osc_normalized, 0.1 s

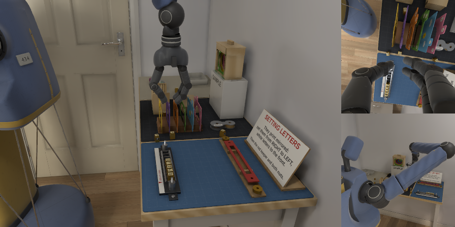R 735 -191 171, -1 7 -100, 96 29 1, 22, tips 0 -23 176, 15 22 178, -15 21 178. Base. Camera 793 -1012 481, -6 91 -41, 100 7 0

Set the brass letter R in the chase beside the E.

[0.011, 0.003, -0.100, -0.006, 0.014, -0.165, 0.72, 0.000, 0.000, 0.000, 0.000, 0.000, 0.000, 0.000, 0.000, 0.000, 0.000, 0.000, 0.000]
